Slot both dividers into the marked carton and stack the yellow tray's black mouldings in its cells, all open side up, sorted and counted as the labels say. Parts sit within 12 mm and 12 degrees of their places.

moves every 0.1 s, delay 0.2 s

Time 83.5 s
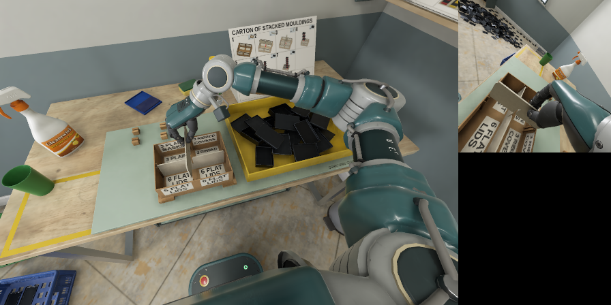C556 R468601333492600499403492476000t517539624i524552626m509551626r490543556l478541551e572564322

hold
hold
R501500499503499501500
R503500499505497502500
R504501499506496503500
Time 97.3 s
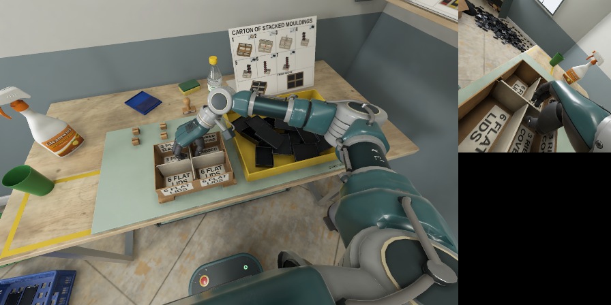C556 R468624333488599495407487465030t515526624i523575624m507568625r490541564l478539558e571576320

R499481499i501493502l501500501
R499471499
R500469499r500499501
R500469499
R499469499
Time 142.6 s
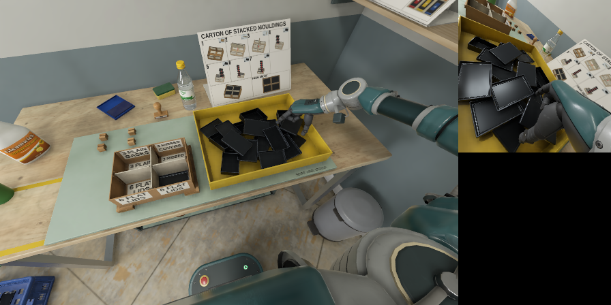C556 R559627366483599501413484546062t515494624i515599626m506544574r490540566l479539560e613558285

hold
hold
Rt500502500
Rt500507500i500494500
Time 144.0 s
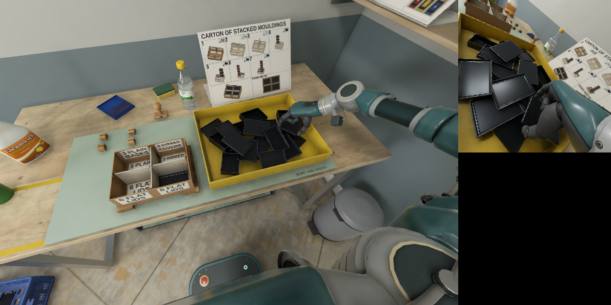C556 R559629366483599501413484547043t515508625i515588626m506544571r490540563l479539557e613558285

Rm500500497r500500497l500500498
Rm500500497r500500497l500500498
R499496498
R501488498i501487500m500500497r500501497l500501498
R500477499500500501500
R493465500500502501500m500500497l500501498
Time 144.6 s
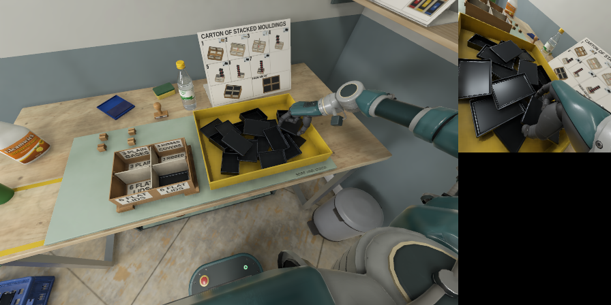C556 R559628366483599501413484547043t515508624i515588626m506544566r490540559l479540553e613558284

R479461501499504503500
R461471501497507505500m500501498r499501499l500501499e497494508
R448485502495510507500e493496514
R441494503494511507500e489498520
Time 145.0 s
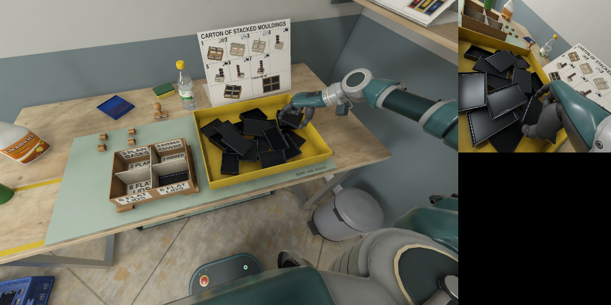C555 R552614367479598500416482551043t515508624i515588626m506544563r490541557l478541551e613556284

R441496502494512508500r500502499
R441495502494512508500
R442495501493512508500
R441495501493512507500
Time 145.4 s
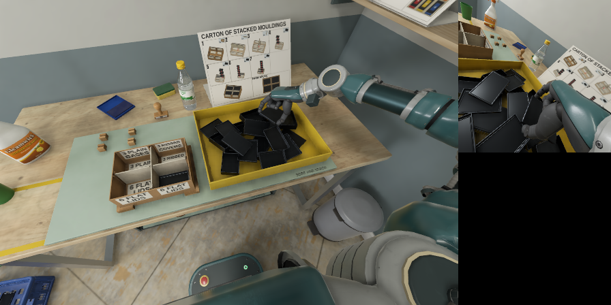C556 R529612368469595496428479566043t515508624i515588626m506545562r490543556l478542551e609555292

R441496502493512507500e477492529
R441496502493511507500
R441495502492511508500
R441495501492512507500e466486530
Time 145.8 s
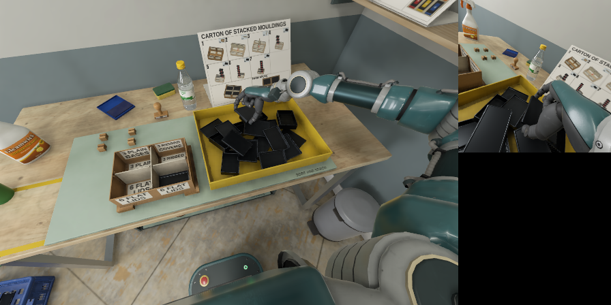C556 R508611369460591492439480577043t515508624i515588626m506545562r490543556l478542551e599553304

R441495502491512507500e462488530
R441495501491511507500e460494528
R441496502491511507500
R442496502491511507500
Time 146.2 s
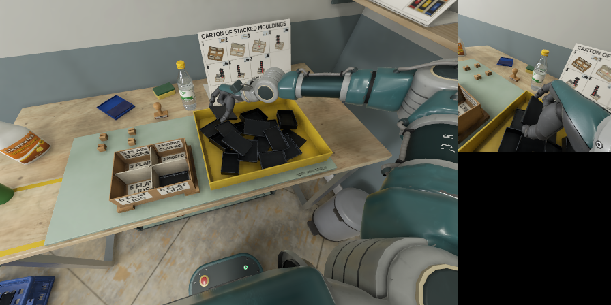C556 R481609371448585487455486588043t515508624i515588626m506545562r490543556l478542551e585549316

R442496502490511507500
R443498501490510507500
R450503501491509506500e460514514
R469514501494506504500
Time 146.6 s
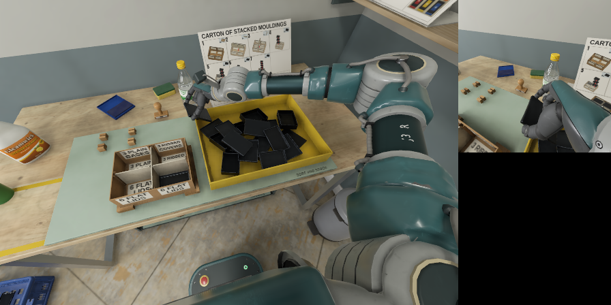C556 R458608372439578484469495595043t515508624i515588626m506545562r490543556l478542551e568554324

R491520502497503502500
R509515503
R519501504500501500500
R523490505
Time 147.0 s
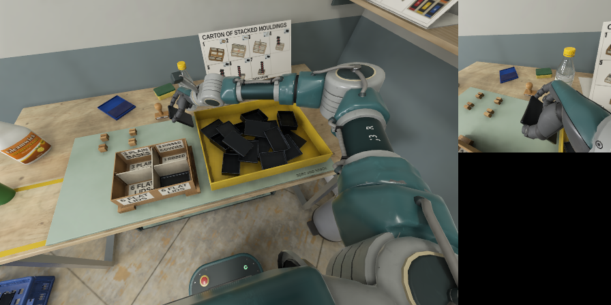C556 R451614373436574482474500597043t515508624i515588626m506545562r490543556l478542551e563560326

R525486505
R526487506e519484494
R528492506
R529495507
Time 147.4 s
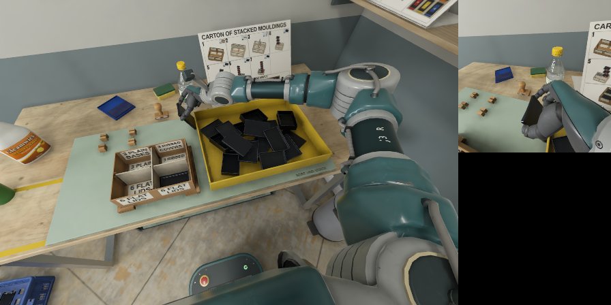C556 R460611375435574483475500597043t516508624i515588626m506545562r490543556l478542551e570556323

R529499507
R528505506
R526509506t500513499i500487499
R523509504
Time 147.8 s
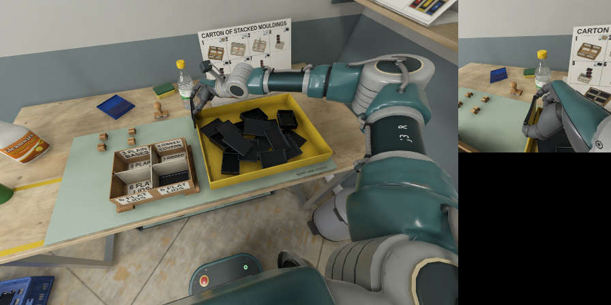C556 R473609379435574483475500597041t516509624i515586626m506545562r490543556l478542551e577553320

R514502502
R497490498e499494501
R480483493e489488506
R464486489
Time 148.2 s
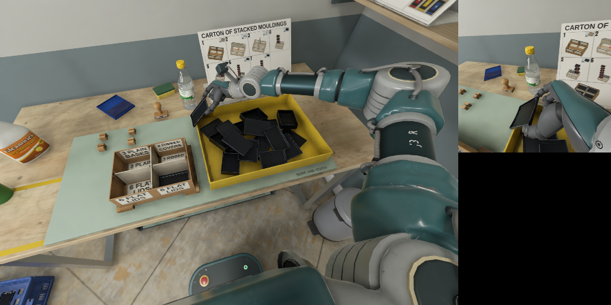C556 R479610381435574483475500597041t515509624i514586625m506545562r490543556l478542551e580553318

R456495486
R452499486
R453501486e468506513
R455504486
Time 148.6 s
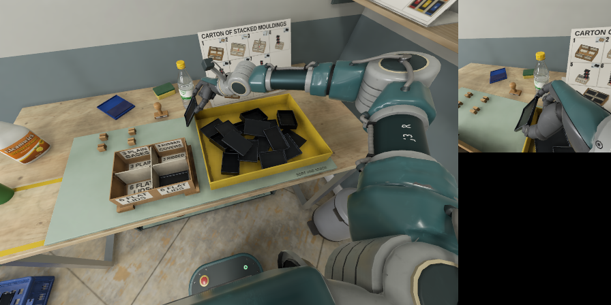C556 R466607377436574483474500597042t515509624i514586625m506545562r490543556l478542551e571552323

R460510487
R474523491
R489534495e487522502
R499539499501500499500
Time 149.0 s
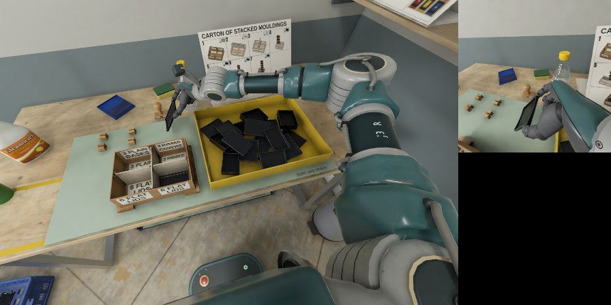C556 R448611372436575483474500597043t515508624i514587625m506545562r490543556l478542551e560557327

R501535499502500496500
R503529499503500491500
R503523499504500486500
R503519500505500483500
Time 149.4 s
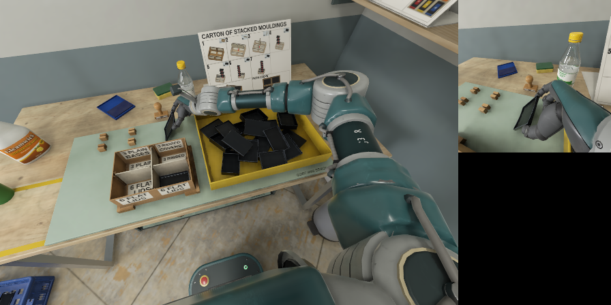C556 R449626372440578484474500597043t515508624i514587625m506545562r490543556l478542551e556565327

R503518500506501480500e477489505
R501517499507501476500
R499514499507500476500
R498508499504500484500
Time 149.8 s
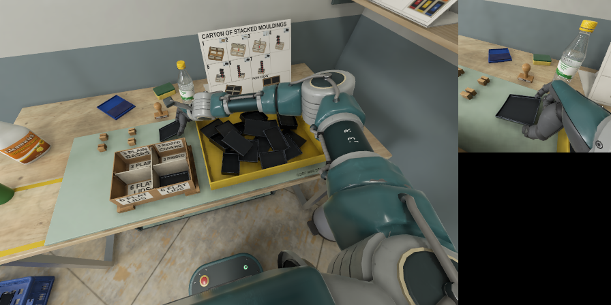C556 R451633373459591489474500597043t515508624i514587625m506545562r490543556l478542551e548561329

R499502499
hold
hold
hold
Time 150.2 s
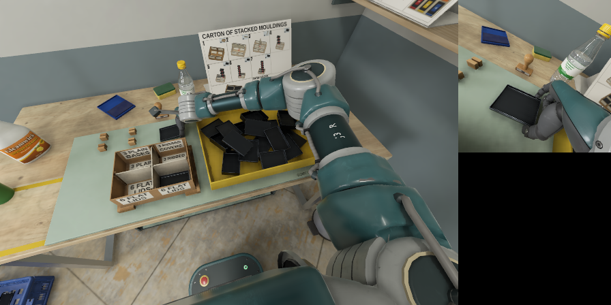C556 R451637373477597494474500597043t515508624i514587625m506545562r490543556l478542551e542559329

hold
hold
R499501498
hold
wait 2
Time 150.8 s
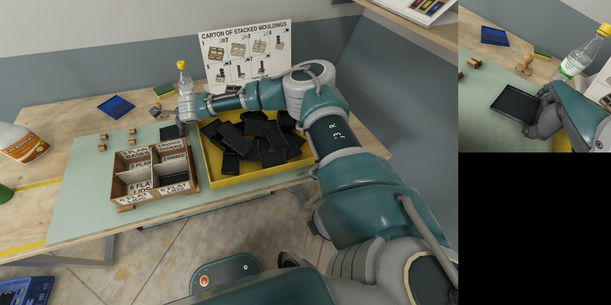C556 R451637373477597494475500597043t515508624i514587625m506545562r490543556l478542551e542560329

Rt500509500i501491500
Rt500502500i500498500
Rt500499500i500501500
Rt500499500i500501500
Rt500498500i500502500
Rt500498500i500502500
Rt500492500i500506500m500499503r500499502l500499501
Rm500499507r500496503l500500503
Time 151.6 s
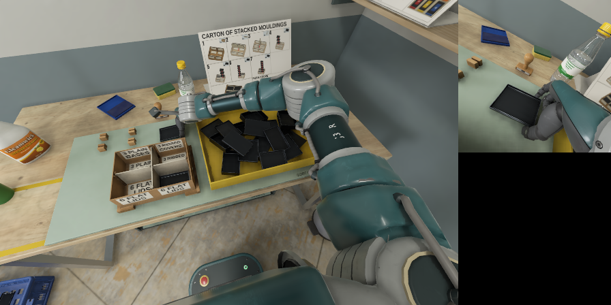C556 R451637373477597494475500597048t515505624i514591625m506545562r490543556l478542551e542560329

Ri501504500m500498507r500499505l500499503
Ri501501500m500499507r500499504l501498506
Rm500500505r500500507
Rm500501504r500499505l500500503
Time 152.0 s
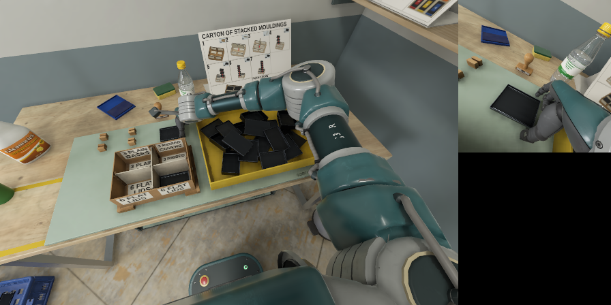C556 R451637373477597494475500597056t515498624i515595625m506543571r490541561l478540556e542560329

R500496499r500500504l500500502
R500485499
R500477499r500500501
R499482499
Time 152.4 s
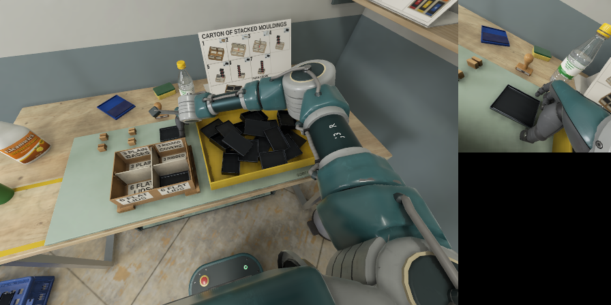C556 R451634373477597494475500597056t515498624i515595625m506544574r490540566l478539559e543559329

R499493499l501500501
hold
hold
R499486498500505498500t500502500i500498500e495488501
